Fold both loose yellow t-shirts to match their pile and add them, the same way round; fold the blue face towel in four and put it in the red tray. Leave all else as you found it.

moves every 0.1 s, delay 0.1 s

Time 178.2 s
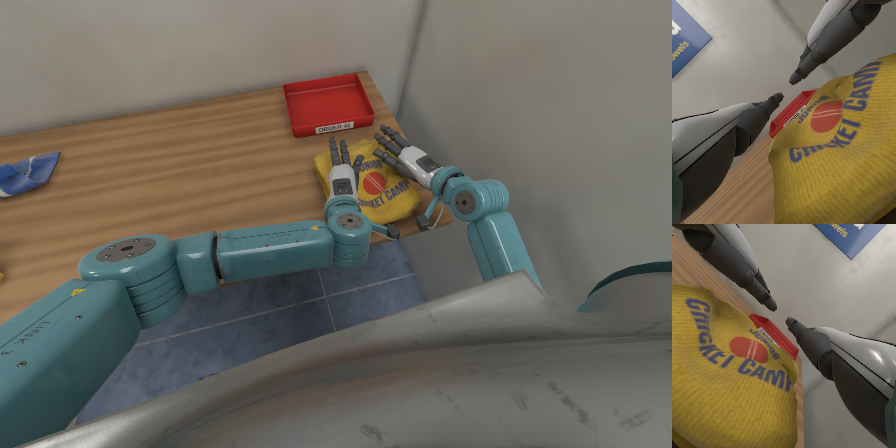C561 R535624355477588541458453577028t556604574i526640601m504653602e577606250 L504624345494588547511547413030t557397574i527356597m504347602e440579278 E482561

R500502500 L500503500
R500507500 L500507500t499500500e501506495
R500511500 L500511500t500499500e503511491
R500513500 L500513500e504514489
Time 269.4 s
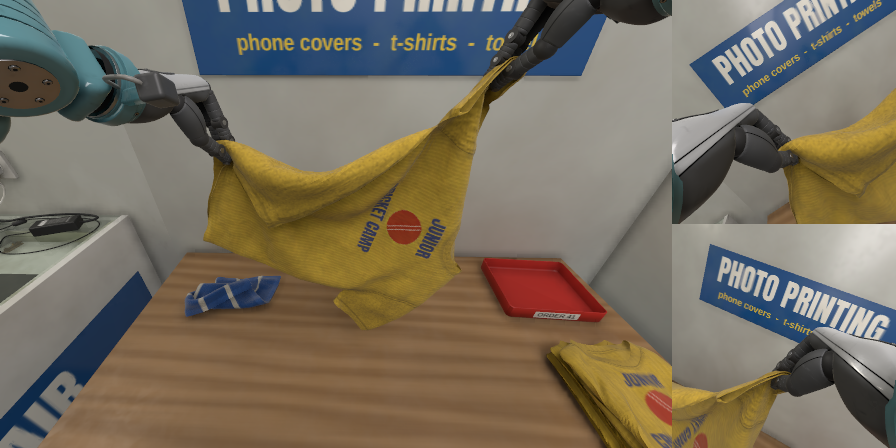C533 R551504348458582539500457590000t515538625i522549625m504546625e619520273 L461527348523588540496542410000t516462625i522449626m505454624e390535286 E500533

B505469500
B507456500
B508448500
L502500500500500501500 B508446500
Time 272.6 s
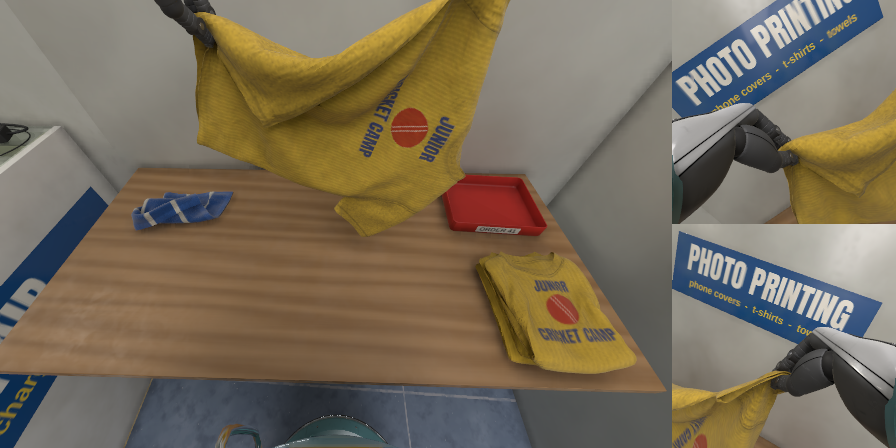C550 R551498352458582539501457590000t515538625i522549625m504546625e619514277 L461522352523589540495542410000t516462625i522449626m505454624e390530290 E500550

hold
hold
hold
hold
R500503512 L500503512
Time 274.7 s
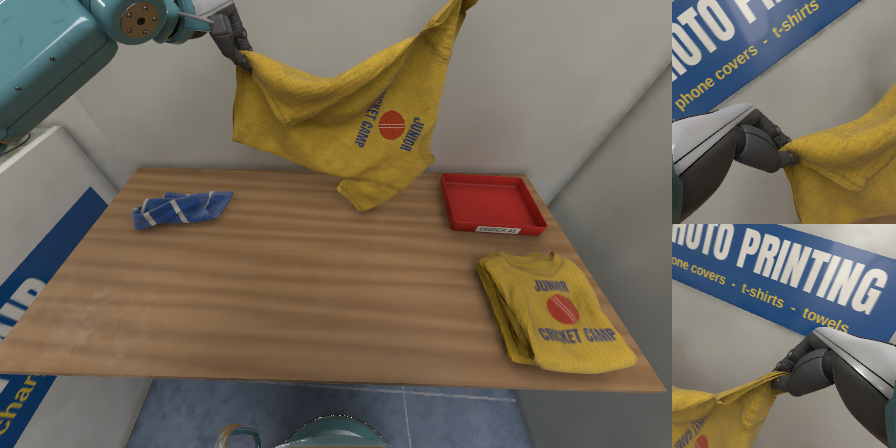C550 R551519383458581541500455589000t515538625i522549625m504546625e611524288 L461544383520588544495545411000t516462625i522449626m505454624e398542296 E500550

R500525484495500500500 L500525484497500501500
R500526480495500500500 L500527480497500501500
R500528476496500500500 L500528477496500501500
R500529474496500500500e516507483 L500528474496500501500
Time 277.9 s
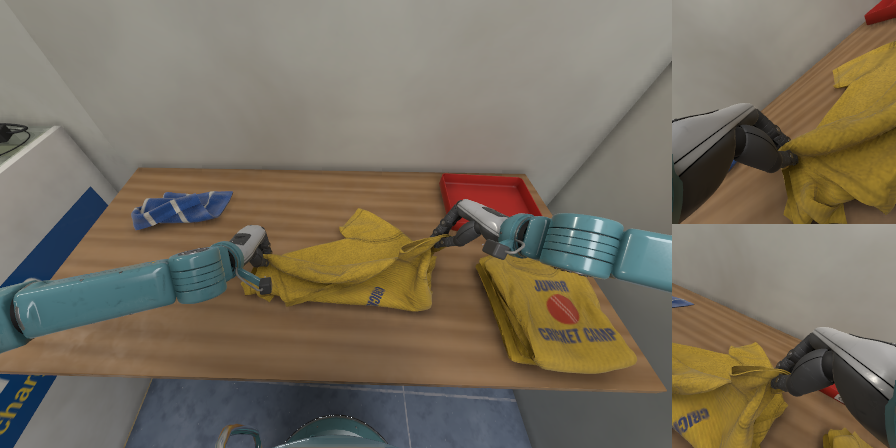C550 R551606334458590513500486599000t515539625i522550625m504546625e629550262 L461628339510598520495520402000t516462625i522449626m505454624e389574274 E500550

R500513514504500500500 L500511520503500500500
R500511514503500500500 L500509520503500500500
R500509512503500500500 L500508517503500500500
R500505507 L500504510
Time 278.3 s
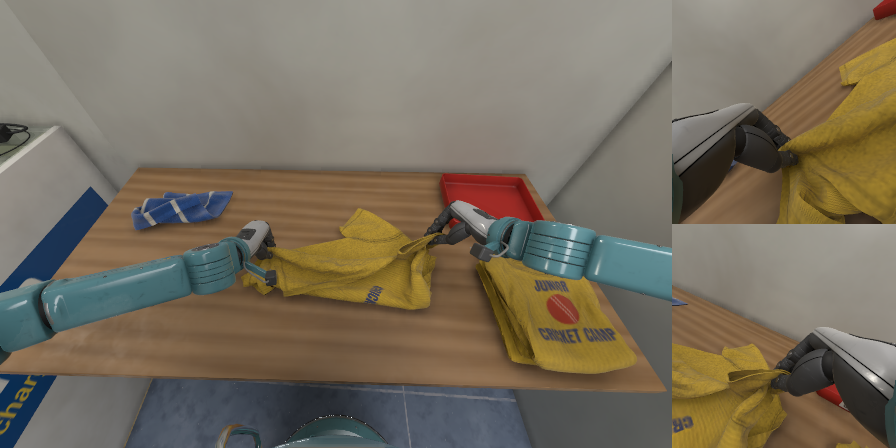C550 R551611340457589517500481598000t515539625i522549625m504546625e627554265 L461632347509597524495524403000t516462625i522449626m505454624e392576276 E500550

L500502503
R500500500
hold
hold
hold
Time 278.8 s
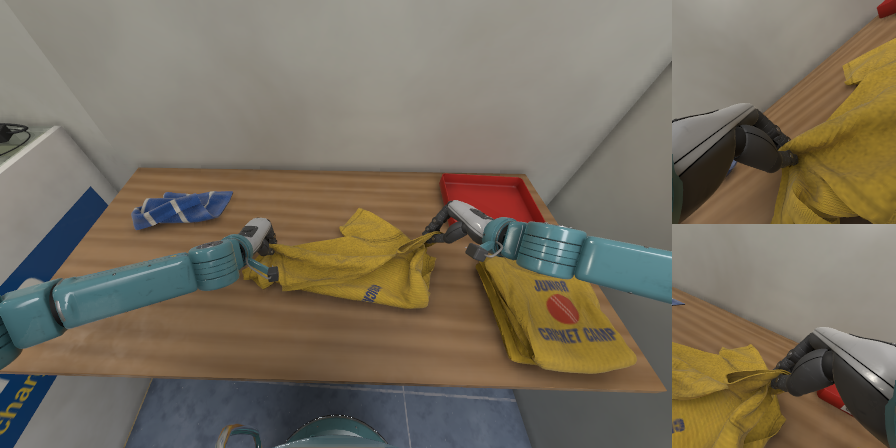C550 R551612341457589519500480598000t515539625i522549625m504546625e627554265 L461633349510596525495526403000t516462625i522449626m505454624e393576276 E500550

L499500500
hold
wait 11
L500500497
L500500493499500500500
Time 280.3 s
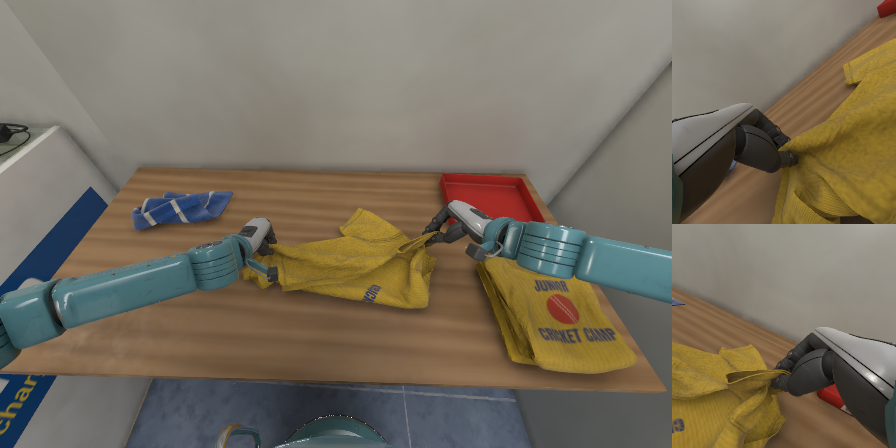C550 R551612341457589519500480598000t515539625i522549625m504546625e627554265 L460633349510596525495526403000t516462625i522449626m505454624e392576276 E500550

L500500490497500500500e496496499
L500501488497500500500e496495499
L500501487497500500500
L500501487497500500500
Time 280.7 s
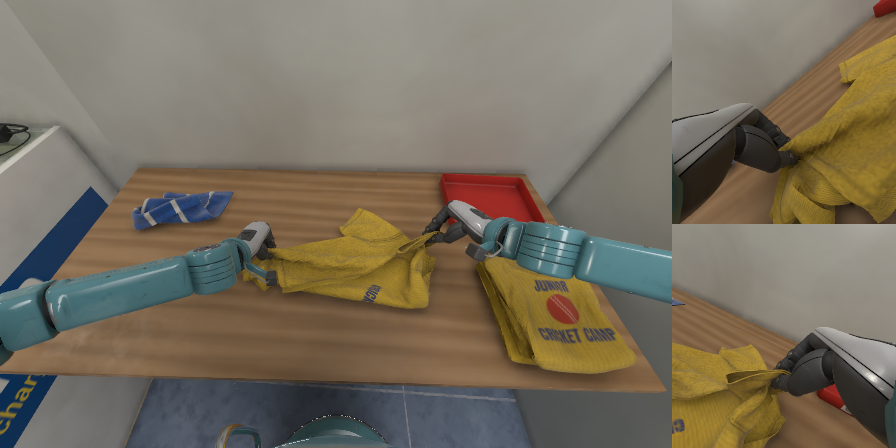C550 R551612341457589519500480598000t515539625i522549625m504546625e627554265 L460633345510597522495523403000t516462625i522449626m505454624e391576276 E500550

L500501487496500500500
L500500487496500500500
L500500487497500500500
L500501487497500500500
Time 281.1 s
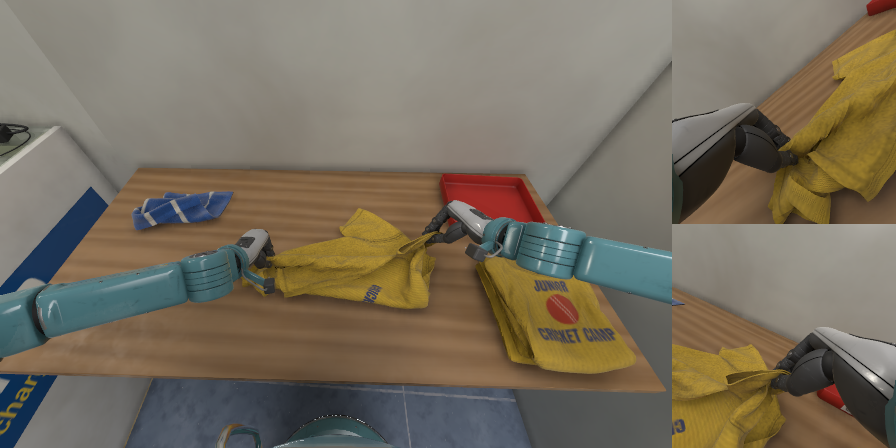C550 R551612341457589519500480598000t515539625i522549625m504546625e627554265 L460634339510598517495518402000t516462625i522449626m505454624e389575274 E500550

L500501489497500500500
L500501491
L500500495498500501500
hold
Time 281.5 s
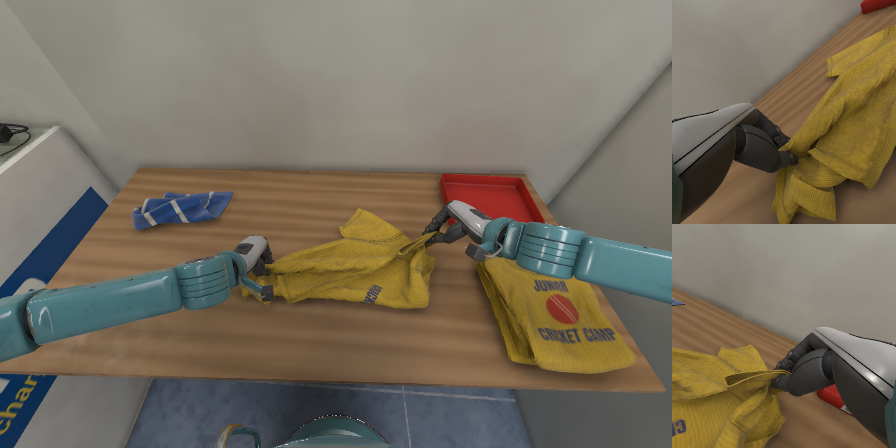C550 R551612341457589519500480598000t515539625i522549625m504546625e627554265 L460634334510599514495514401000t516462625i522449626m505454624e389575273 E500550

hold
hold
hold
Lt504464482i496524488m500508495
Lt501481492i498507497m500497499
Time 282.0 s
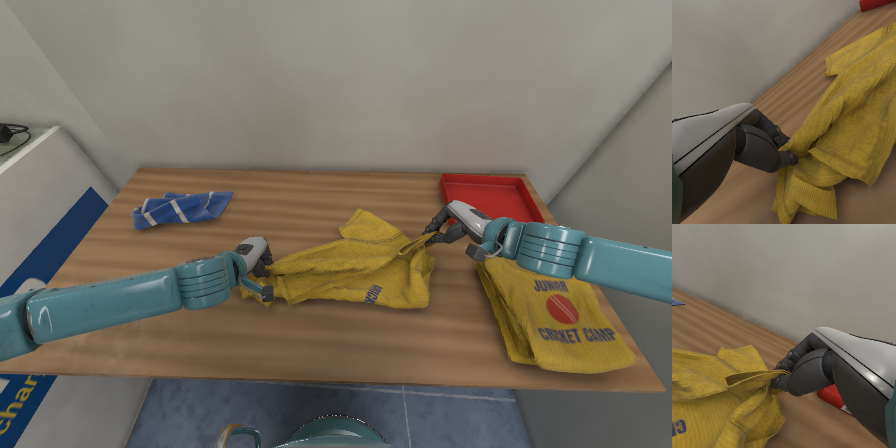C550 R551612341457589519500480598000t515539625i522549625m504546625e627554265 L460634334509599513495513401000t516462625i522449626m505454624e389575273 E500550

Lt499504498i499490500m498484501
Lt498514499i499482499m498479501
Lt499518500i500481499m498481501
Lt500513501i500487499m500489500
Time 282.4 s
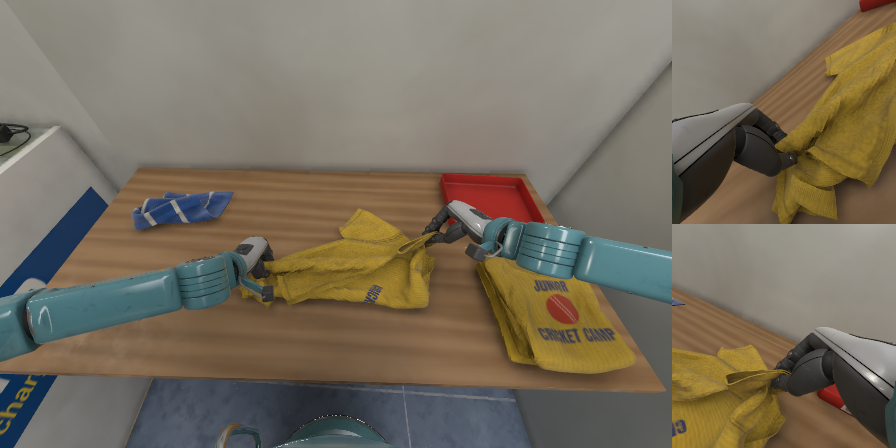C550 R551612341457589519500480598000t515539625i522549625m504546625e627554265 L460634334509599513495513401018t515469624i521437625m504436625e389575273 E500550

Lt500504500i500496500m500496500
Li500501500
Lt500499500
hold
hold
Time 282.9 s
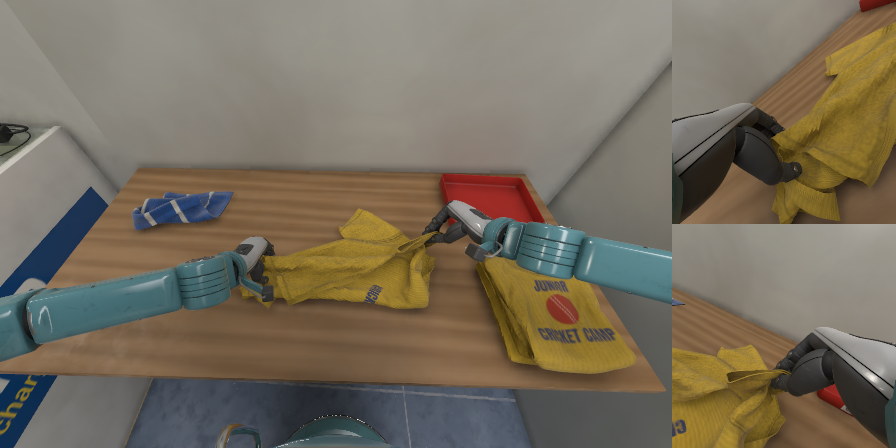C550 R551612341457589519500480598000t515539625i522549625m504546625e627554265 L460634334509599513495513401032t515476624i521430625m504429625e389575273 E500550

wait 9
L497491500500499501500
L495481500499498503500
L495476501497497505500
L497477500496496505500
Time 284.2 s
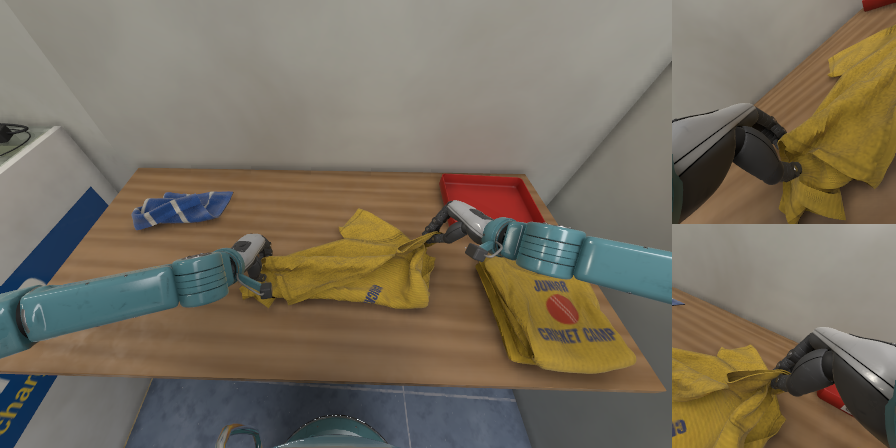C550 R551612341457589519500480598000t515539625i522549625m504546625e627554265 L459629334506599512496512401032t515476624i521430625m504429625e388572275 E500550

L500484498496497504500
L504490494496498503500e505495510
L511495485496499502500
L517497477495500501500
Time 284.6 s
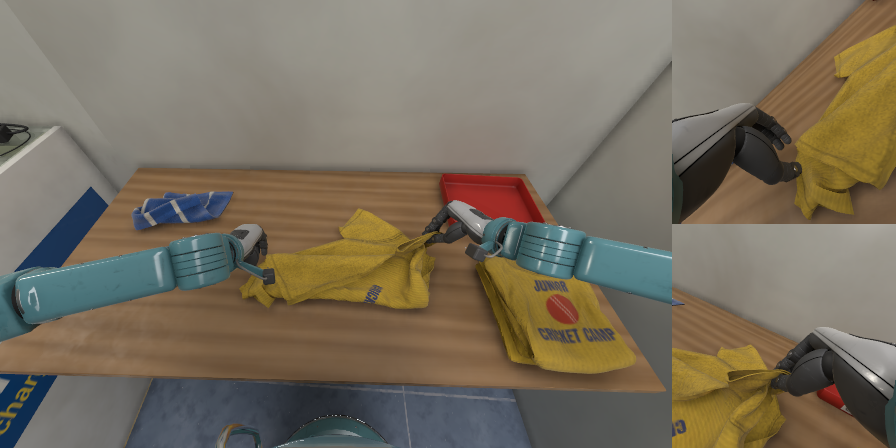C550 R551612341457589519500480598000t515539625i522549625m504546625e627554265 L459623332500600507500507400032t515476624i521430625m504429625e390571279 E500550

L520499473495500500500
L520499473496500500500
L519502475
L518504478
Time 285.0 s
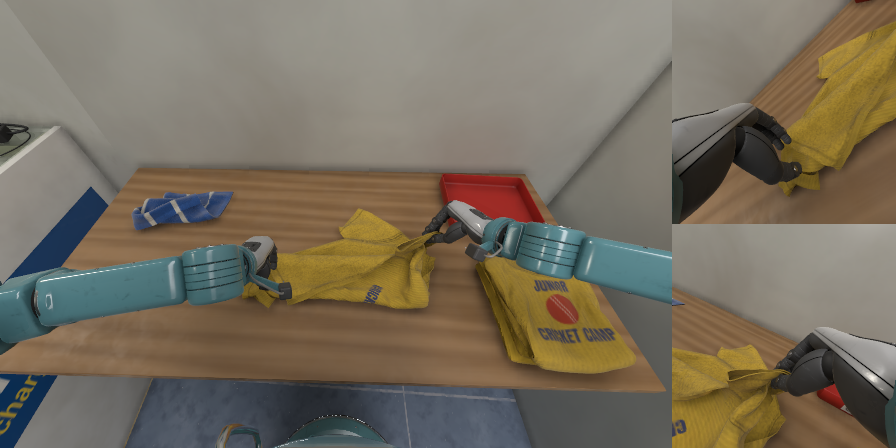C550 R551612341457589519500480598000t515539625i522549625m504546625e627554265 L467622321500600501500501400032t515476624i521430625m504429625e396575280 E500550

L516507480e513511503
L515509482e513510503
L513509485
L512508488
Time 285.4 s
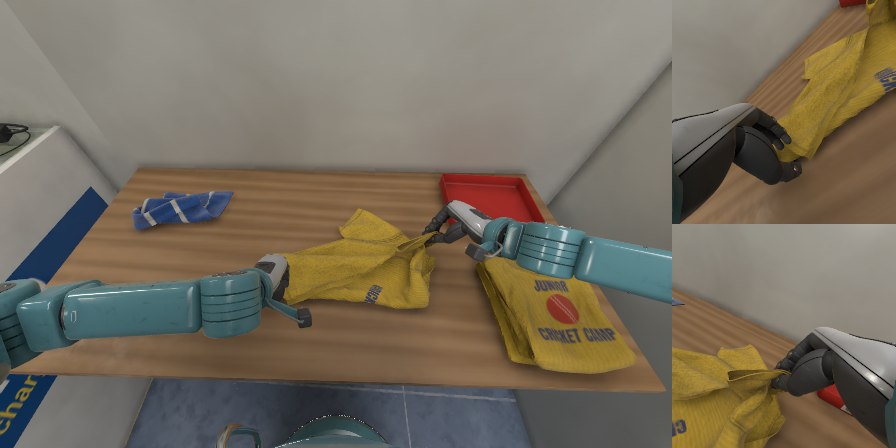C550 R551612341457589519500480598000t515539625i522549625m504546625e627554265 L474625313500600500500500400032t515476624i521430625m504429625e401580281 E500550

L507506492
hold
hold
hold
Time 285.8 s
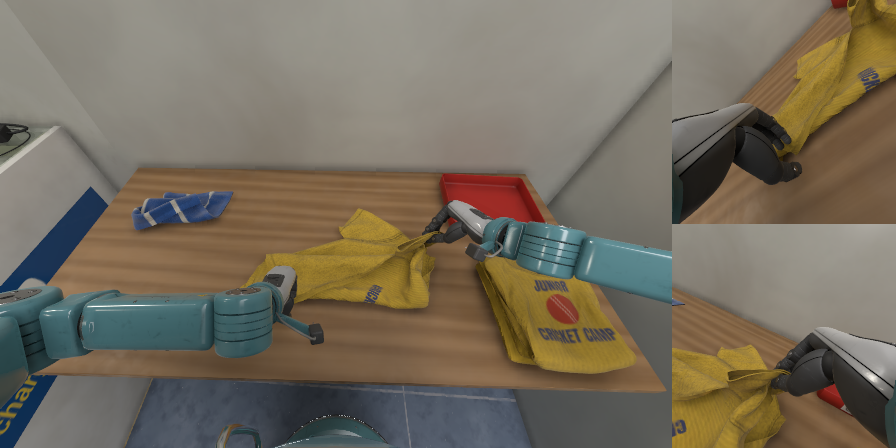C550 R551612341457589519500480598000t515539625i522549625m504546625e627554265 L477627310500600500500500400032t515476624i521430625m504429625e403582281 E500550

L501502503
L502505506
L502507506
L502508505
L502509504
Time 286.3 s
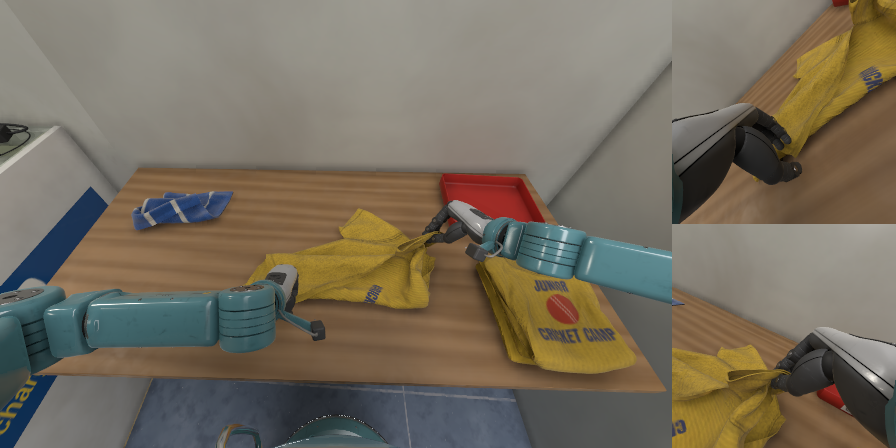C550 R551612341457589519500480598000t515539625i522549625m504546625e627554265 L477629312500600500500500400032t515476624i521430625m504429625e403582281 E500550

L502509503
L501510500
L500511497
L500512495
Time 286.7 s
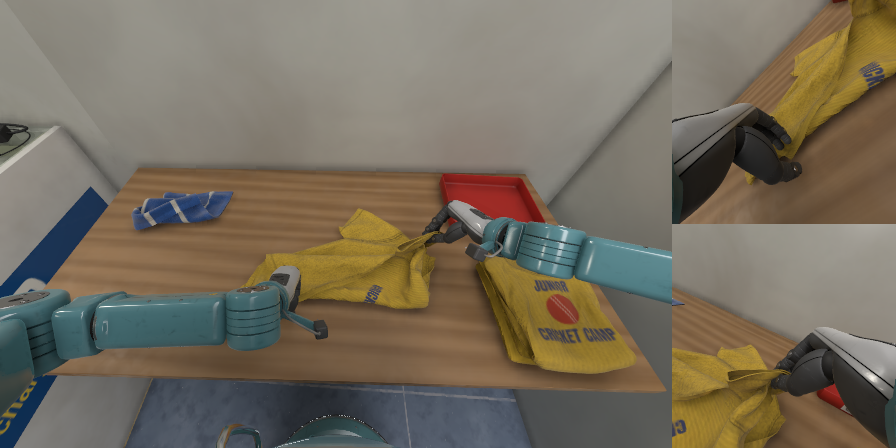C550 R551612341457589519500480598000t515539625i522549625m504546625e627554265 L478633313500600500500500400032t515476624i521430625m504429625e404584280 E500550

L500511494
L500511493
L500510492
L499506490
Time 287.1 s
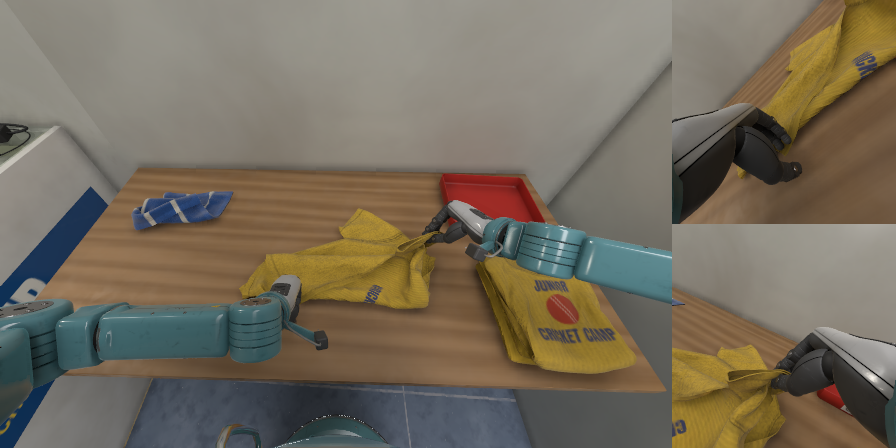C550 R551612341457589519500480598000t515539625i522549625m504546625e627554265 L478638310500600500500500400032t515476624i521430625m504429625e404585278 E500550

L498503488m500501500e498500498
L497503487
L497503487
L497503486
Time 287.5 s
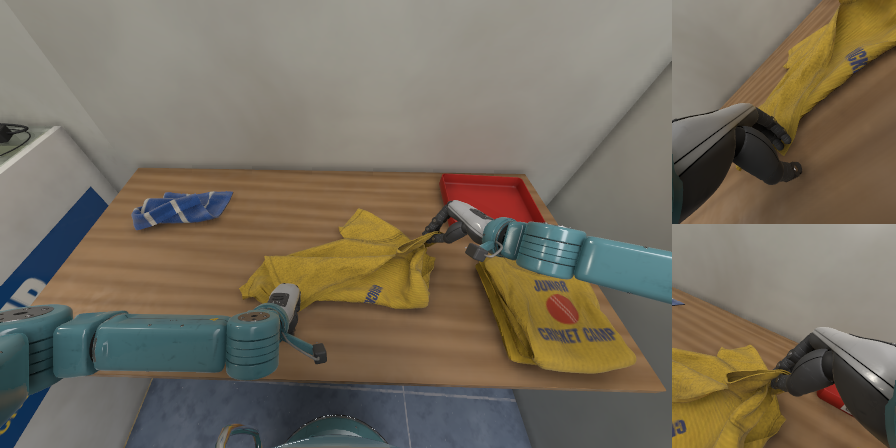C550 R551612341457589519500479598000t515539625i522549625m504546625e627554265 L477639306500600501500501400031t515476624i521430625m504430625e403586277 E500550

L497503487m500500501
L497503488
L497503489
L497503490i500500501
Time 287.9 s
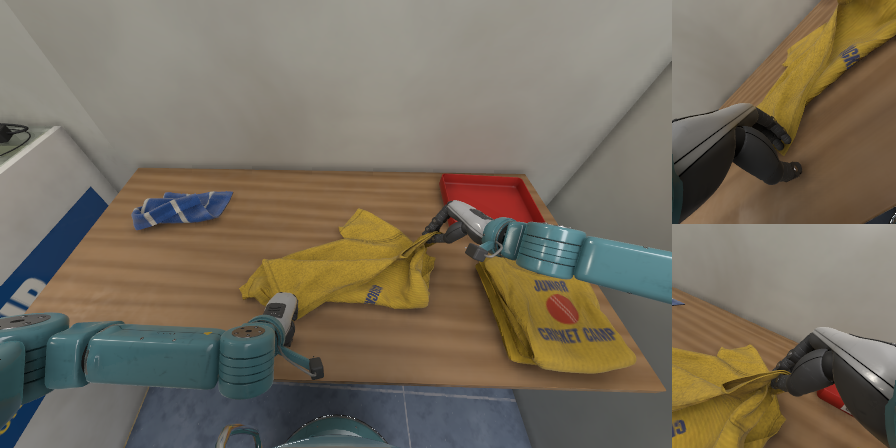C550 R551612341457589519500480598000t515539625i522549625m504546625e627554265 L476638301500600501500501400032t515476624i521430625m504430625e402587274 E500550

L497503491
L498503494
Li500502500m500501501
L499503498
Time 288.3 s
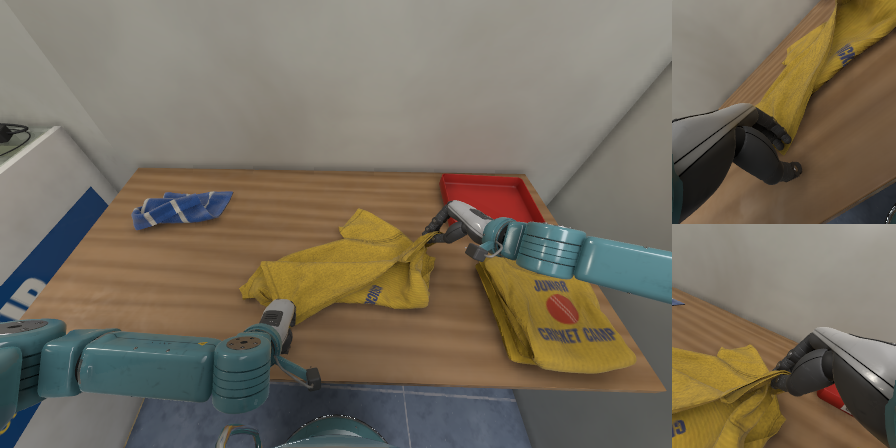C550 R551612341457589519500480598000t515539625i522549625m504546625e627554265 L476638299500600502500502400032t515476624i521430626m504430626e402588273 E500550

Li500502499
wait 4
Li500499500
R498501499 L499501499i500501500m500501500
R494503495 L499496499498502500500t500495499i500503499m500503499
R491504492 L499491500499503500500t500499500i499500500m500501500
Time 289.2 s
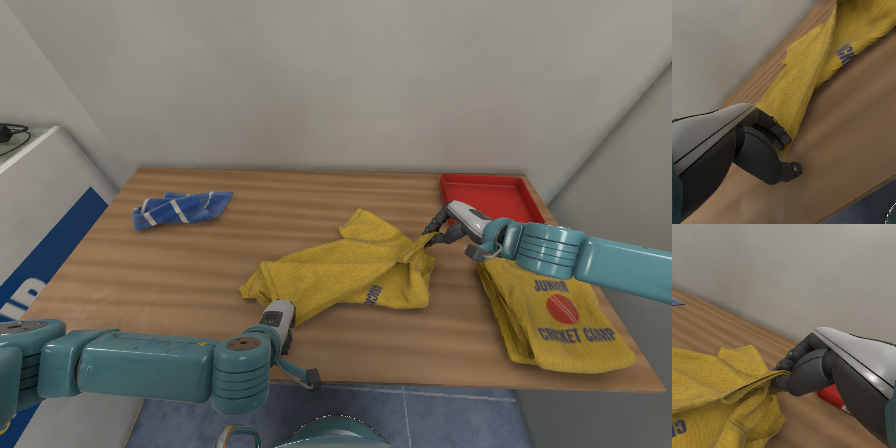C550 R550613340457589519500479598000t515539625i522549625m504546625e626555265 L476638298500600500499500400029t515475624i521432625m504431625e401587273 E500550

R490504490 L500488502500504500500t500494499i500503499m500503499
R491504490 L500488506t500501501i500499501m499500500
R493504490 L500490512t500498500i500501500m500501500
R494502492 L500493516t500502501i500499501m500499501e499491510
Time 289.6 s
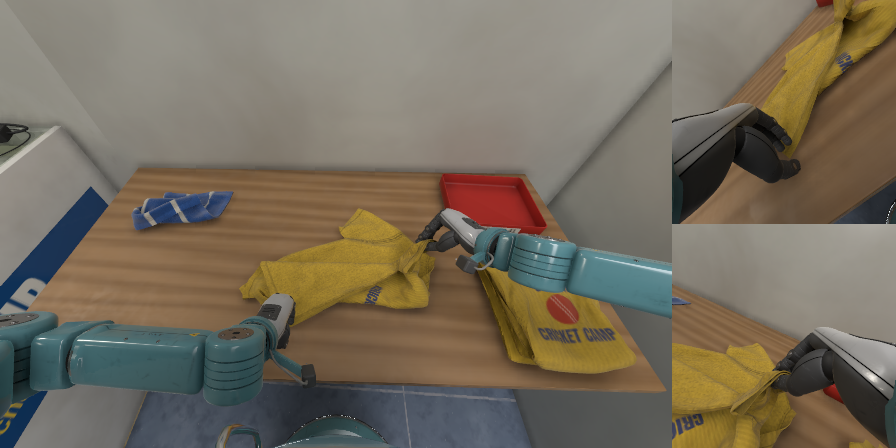C550 R546614336457589519500479598000t515539625i522549625m504546625e626557265 L476633301500600500495500400026t515473624i521432625m504433625e400585275 E500550

R497501496 L500497518500501500500t500501500m500499500
R498501498 L500501517
L499504514
L499504510
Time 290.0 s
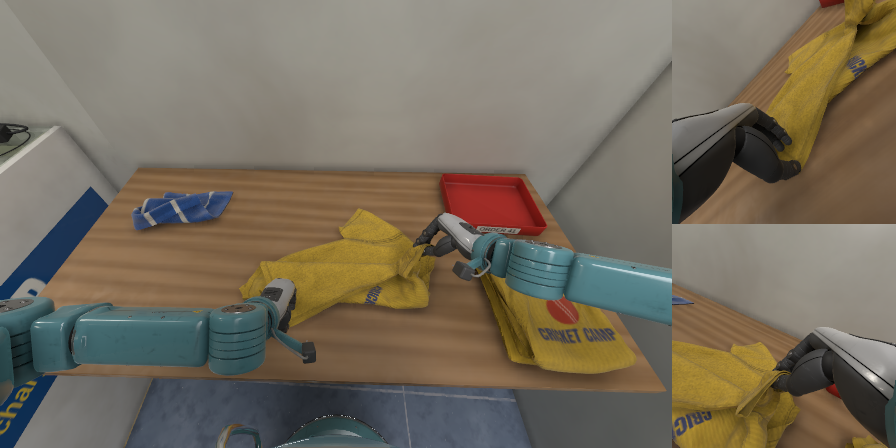C550 R545615335457589519500480598000t515539625i522549625m504546625e626558265 L476633307500600500494500400027t515474624i521432626m504432625e400582278 E500550

L499502505
L500501502
hold
hold
L499502501
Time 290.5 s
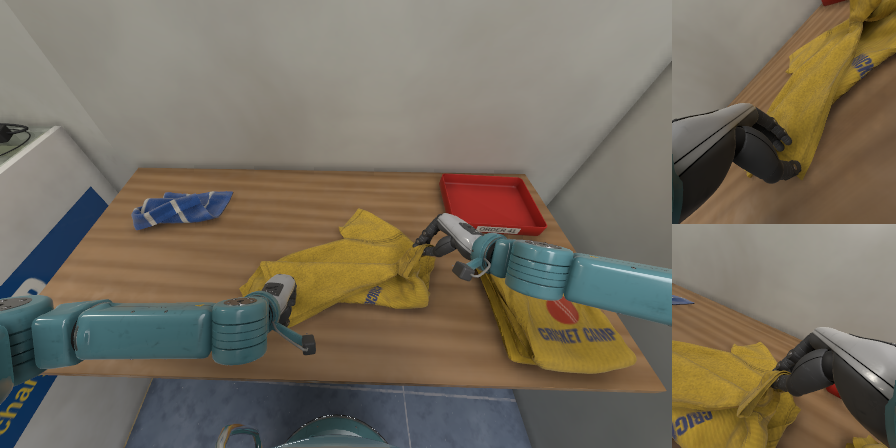C550 R545615335457589519500480598000t515539625i522549625m504546625e626558265 L475634309500600500494500400027t515474624i521432626m504432625e400582278 E500550

L498504503
L498506503
L499506502
L499507500
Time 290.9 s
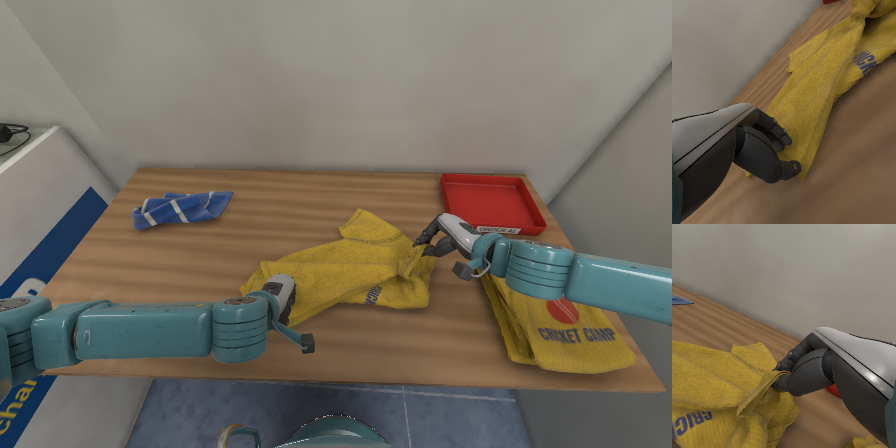C550 R545615335457589519500480598000t515539625i522549625m504546625e626558265 L475635310500600500494500400027t515474624i521432626m504432625e400582278 E500550

L499508499
L499507498
L500506497
hold
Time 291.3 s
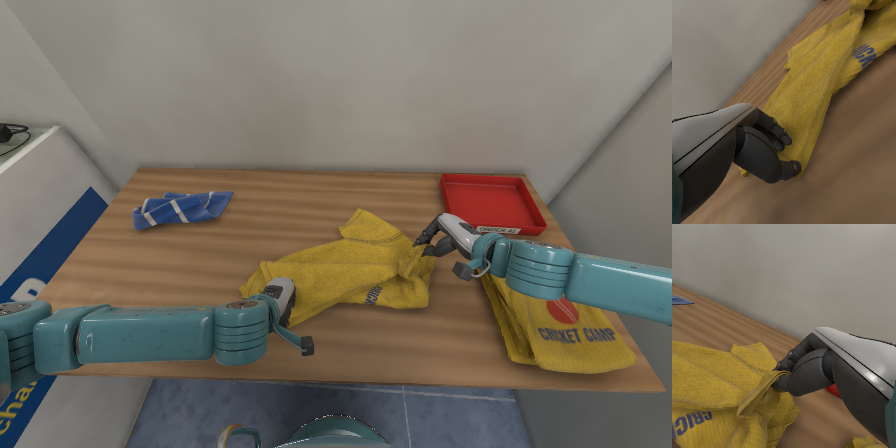C550 R545615335457589519500480598000t515539625i522549625m504546625e626558265 L474638310500600500494500400027t515474624i521432626m504432625e400583276 E500550

L500503498
hold
hold
Lt500496500i500506499m500505500
L499503498
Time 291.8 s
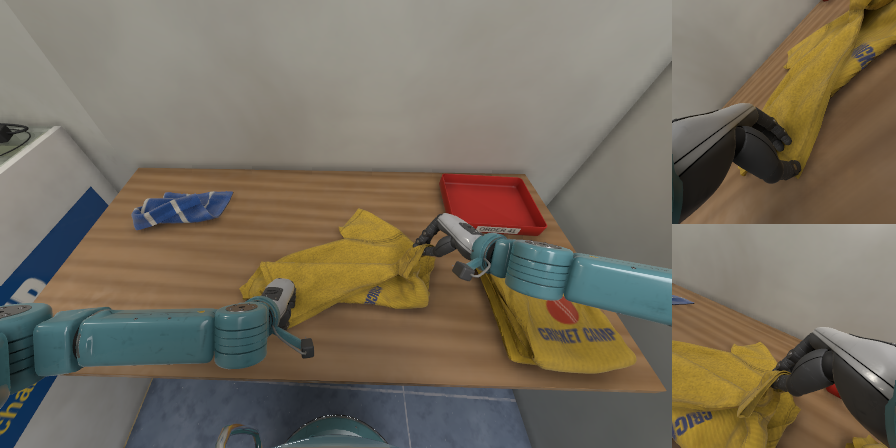C550 R545615335457589519500480598000t515539625i522549625m504546625e626558265 L474638310500600501494501400026t515473624i521433626m504433625e400583276 E500550

Lt500496500i500506500
L500503498t500496500i500504500m500504500
L500503498i500504500m500504500
L500503497t500496500i500505500m500504500
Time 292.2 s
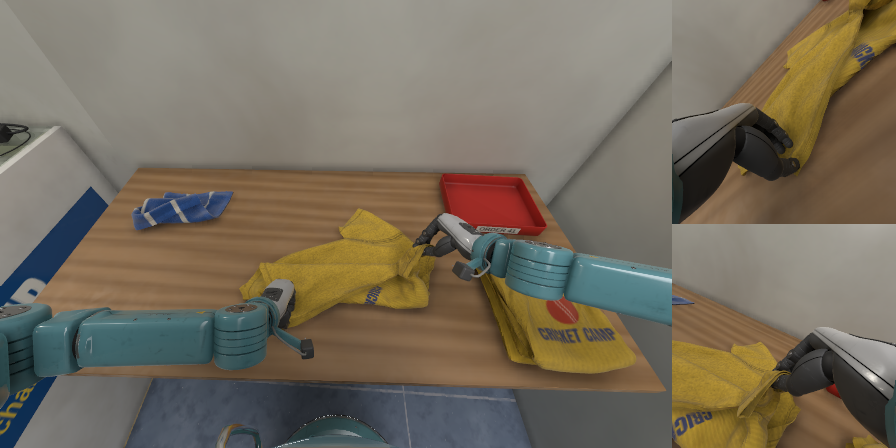C550 R545615335457589519500480598000t515539625i522549625m504546625e626558265 L475638309500600501494501400015t515469624i521439625m504439625e400584276 E500550

Lt500496500m500504500
L499503498t500496500i500505500m500504500
L499503498t500496500i500505500m500505500
L499503497t500495500i500505500m500505500
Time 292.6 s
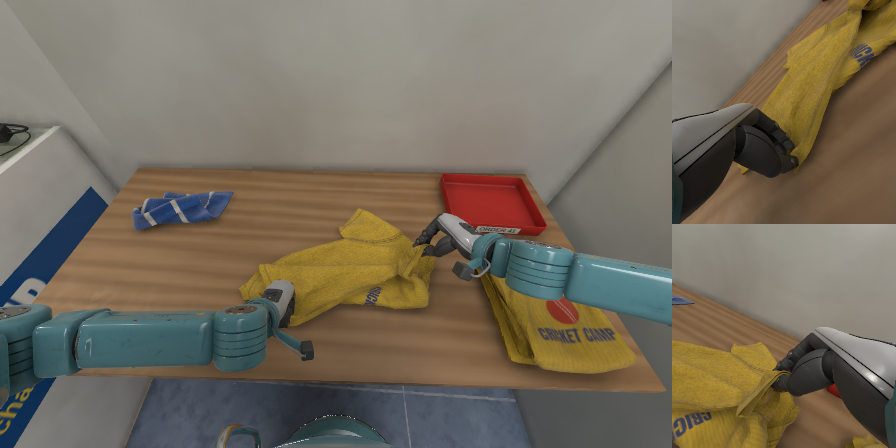C550 R545615335457589519500479598000t515539625i522549625m504546625e626558265 L474638309500600501494501400007t515465624i521444626m504443625e399584276 E500550

Lt500495500i500506500m500505500
Lt500495500i500506499m500505500
Lt500495500i500507498m500505500
Lt500493500i500504499m500505500
